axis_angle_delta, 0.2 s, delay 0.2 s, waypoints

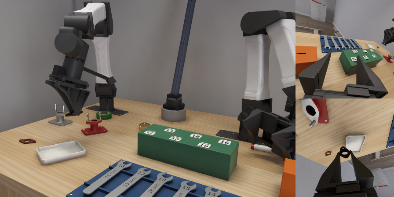R 396 -140 106, 33 -8 -94, 26 96 1, 32. L 284 353 114, 88 -46 -15, -44 -89 14, 75. Camera 917 414 319, -84 -49 -23, -51 86 2

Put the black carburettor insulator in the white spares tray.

right position: 5.7 1.4 -3.3; rotation: 0.01 -0.05 1.00 5.1; gripper: 3.1
